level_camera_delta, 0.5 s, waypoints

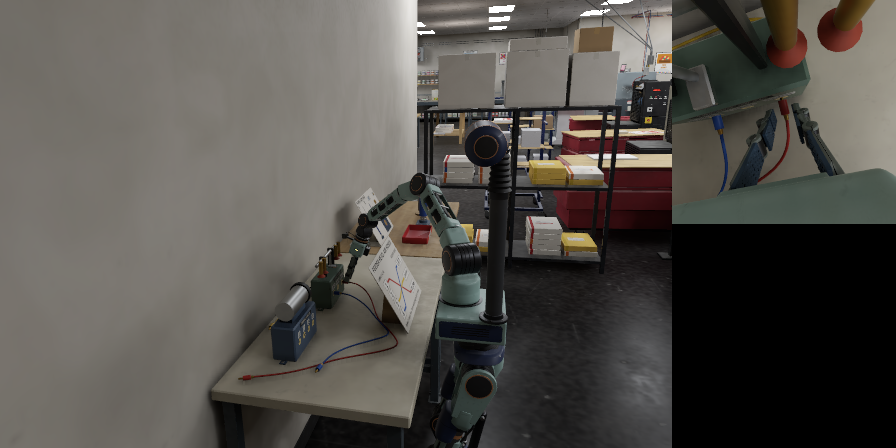R 23 868 2197, -33 94 9, 29 1 96, 30. Base. Camera 1819, -1 27 96, 100 4 0

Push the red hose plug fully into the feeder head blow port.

R495516502501501501500 B500500500
